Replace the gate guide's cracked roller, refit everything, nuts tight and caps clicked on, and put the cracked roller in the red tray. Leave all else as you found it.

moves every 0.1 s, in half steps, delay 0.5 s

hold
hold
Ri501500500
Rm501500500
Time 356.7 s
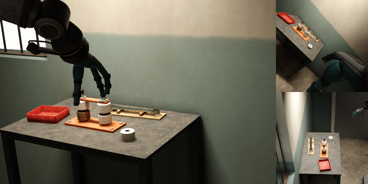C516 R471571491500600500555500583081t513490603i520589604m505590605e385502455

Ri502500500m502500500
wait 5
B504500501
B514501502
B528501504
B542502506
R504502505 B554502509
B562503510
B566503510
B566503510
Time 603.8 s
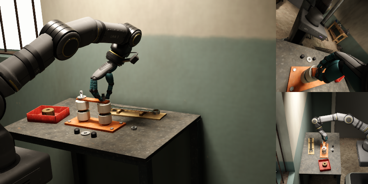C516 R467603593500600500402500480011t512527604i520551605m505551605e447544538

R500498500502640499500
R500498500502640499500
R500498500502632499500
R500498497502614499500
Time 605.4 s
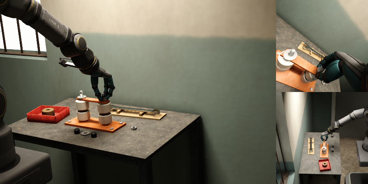C516 R466603592499600500575501566010t512528604i520551605m505550605e410512521

R501498502497642500500
R501498502497642500500
R500498500498642501500
R502498499498642501500
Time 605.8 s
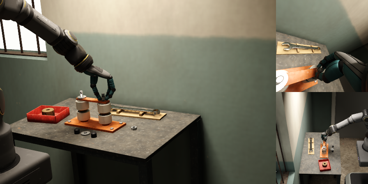C516 R467603592499600500600501507010t512527604i520551605m505550605e403516531

R502498499498640501500
R502498499498640501500
R502498499500608503500
R502498499500566503500
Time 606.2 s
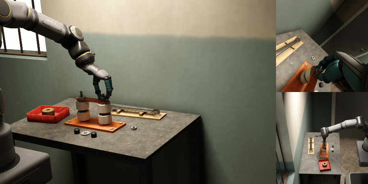C516 R467603593500600501574501433010t511527604i520550605m505549605e403528548

hold
Rt504514496
hold
hold
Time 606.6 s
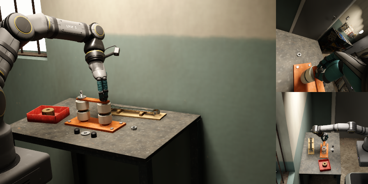C516 R467603593501600501503501400010t511527604i520550605m505550605e415543558

Rt503509497i499495498m500497498
Rt500502500i500499500m500499500
Rt500499500i500501500m500501500
Rt500499500i500501500m500501500
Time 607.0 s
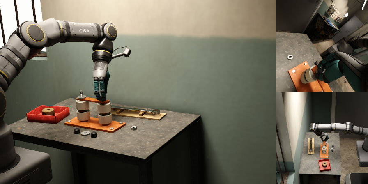C516 R467603593500600500474500403010t511527604i520550605m505550605e421548559

Rt500498500i500502500m500502500
Rt500498500i500503500m500503500
Rt501494500i500506500m500507500
Rt501495500
Rt501497500
Rt501499500
hold
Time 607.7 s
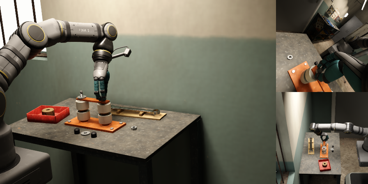C516 R467602593500600500475500403015t511525605i520552605m505552605e421548559

hold
R500500500500488500500
R500500500500448500500
R500498500500406500500
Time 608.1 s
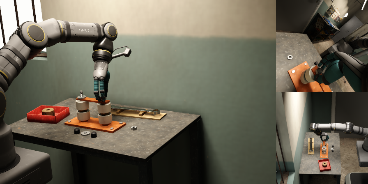C516 R467602593500600500475500403025t512520605i520558605m505558605e421548559

R499498498500376500500
R500498497499364498500
R500498497499362498500
R502498499499360498500
R500498500500360500500
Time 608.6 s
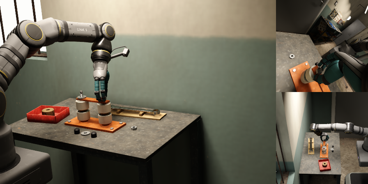C516 R467603593500600500488500401026t512520605i520558605m505559605e420547559

R498500501500362500500
R497500500500362500500
R498500501500362500500
R500500500500362500500
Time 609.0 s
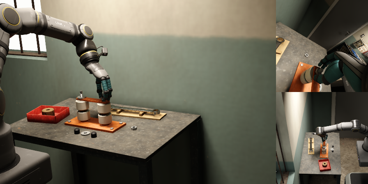C516 R467602593500600500566500425026t512520605i520558605m505559605e404530550

R500502500500368500500
R500500500502388499500
R500498500502408499500
R503496500502422499500
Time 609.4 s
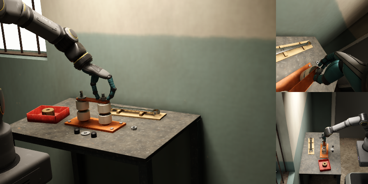C516 R467602593500600500599500485026t512520605i520558605m505559605e401520538

R504498499500426500500
R504498499500428500500
R504498499500428500500
R501498502502426499500
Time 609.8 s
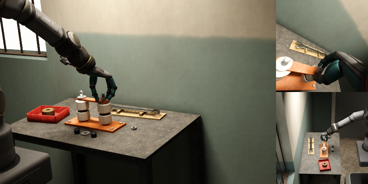C516 R466603593500600499581501558026t512520605i520558605m505559605e408513522

R501498502500412500500
R502498503501392502500
R502498503501374502500
R503498500503364500500
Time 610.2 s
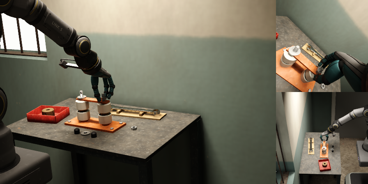C516 R467603592500600499556501583026t512520605i520558605m505559605e413512518

R502500499503362500500
R503500498501362502500
R502502499500362500500
R502502499498362501500
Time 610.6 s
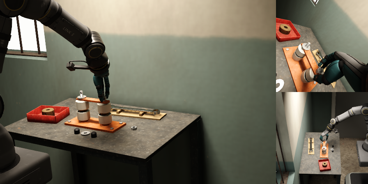C516 R466603593500600498508502600026t512520605i520558605m505559605e422514516

R500502497497364500500
R502500499497364500500
R502500499498392501500
R500498500498432501500
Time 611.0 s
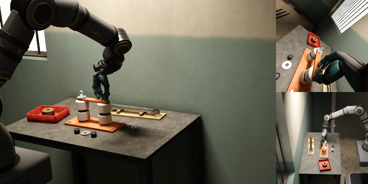C516 R467602593500600500435500576026t512520605i520558605m505559605e438523519

hold
hold
hold
Rt500502500
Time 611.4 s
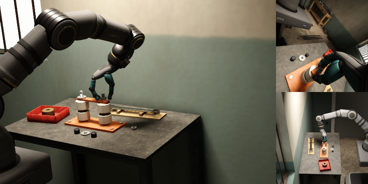C516 R467602593500600500400500508026t512520605i520558605m505559605e447537530

Rt500506500i500494500m500494500
Ri500490500m500490500
Rt500505500i500495500m500495500
Rt500505500i500494500m500495500
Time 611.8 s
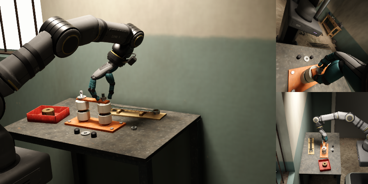C516 R467602593500600500401500488026t512520605i520558605m505559605e448543536

Rt500504499i500499499m500499499
Rt501510497i499495498m500496498
Rt502515494i498493497m500493496
Rt502516495
R500500500502526499500i499492498m500492497
